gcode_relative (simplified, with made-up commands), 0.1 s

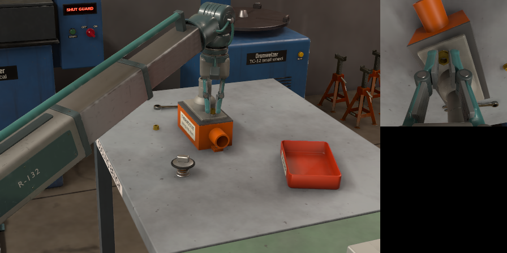R 702 423 107, 0 0 -100, -94 33 0, 13. Base. Camera 197 -816 635, 31 86 -40, 94 -33 2

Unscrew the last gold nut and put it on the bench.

G91 G1 X0.0 Y0.0 Z0.0 A0.0 B0.0 C11.6 S0.0
